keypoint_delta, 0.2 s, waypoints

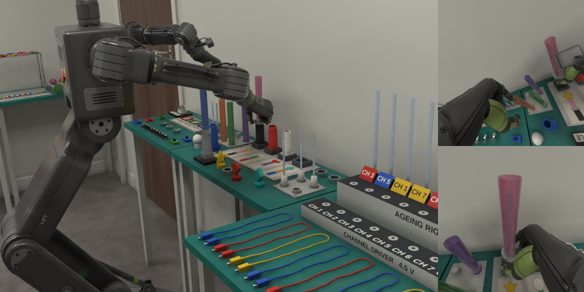R 120 492 1805, -7 83 56, 99 1 11, 24, tips 15 20 124, 15 75 125, 6 43 74, -9 40 66, -21 39 59. L -42 368 1876, 0 100 -1, -71 0 -70, 20, tips 15 -22 124, 15 -72 125, 6 -43 74, -10 -40 66, -21 -39 59. Base. Camera 1352, -2 31 95, 100 6 0

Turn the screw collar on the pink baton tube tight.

R517500503474498485461498502i500499500m500500500r500500500l500500500 L501500499496499497503499504t500500500i500501500m500500500r500500500l500501500 B500500500
